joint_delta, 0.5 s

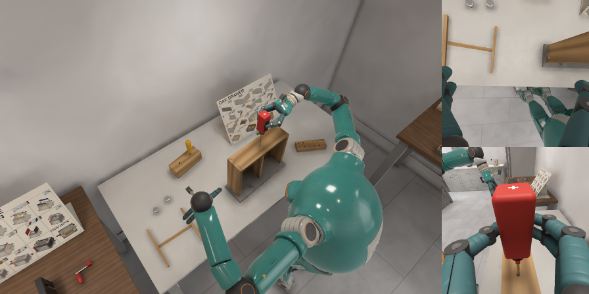R joints 60 77 -7 125 -58 46 -105, 413 -94 457, 26 94 -23, 96 -27 1, 35, tips 0 -26 144, 12 26 146, -12 26 146. L joints 145 110 -111 116 -64 76 -67, 420 337 327, 27 -28 -92, -21 -95 22, 126, tips 0 92 135, 12 -91 136, -12 -91 136. Torso joints 450. Base. Camera 42 684 1403, 37 -47 -80, -79 -61 -2

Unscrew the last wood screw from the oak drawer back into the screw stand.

R507500495497502509504485t500542476i500464485m500464484 L501500501499500501500500i500501500m500500499
